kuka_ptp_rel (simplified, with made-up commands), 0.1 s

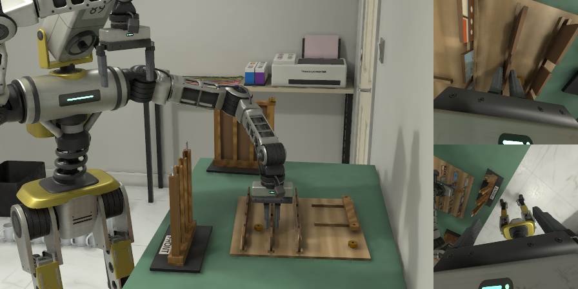R joints 142 6 -100 77 -38 98 -109, 340 31 489, 0 0 -100, 0 -100 0, 110. L joints 60 65 -79 85 -101 73 -20, 439 406 40, 0 0 -100, -66 -75 0, 15. Torso joints 472. Base. Camera 1604 -609 762, -78 55 -30, 58 81 -1

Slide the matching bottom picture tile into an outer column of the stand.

L: PTP_REL {A1 0.02, A2 -0.01, A3 0.00, A4 0.05, A5 -0.04, A6 0.01, A7 0.05}
L: GRIP(11.1)
